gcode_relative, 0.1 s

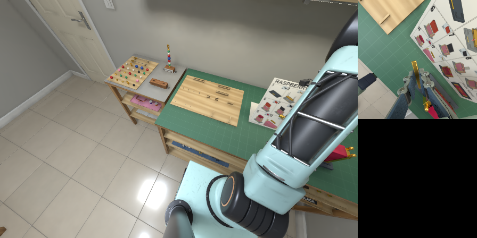R 515 -227 197, -1 2 -100, 91 -41 -1, 11. Base. Camera -18 163 721, 48 21 -85, 40 -91 0

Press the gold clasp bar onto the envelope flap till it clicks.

G91 G1 X-5.2 Y-25.3 Z0.5 A0.5 B0.0 C2.8 S0.1
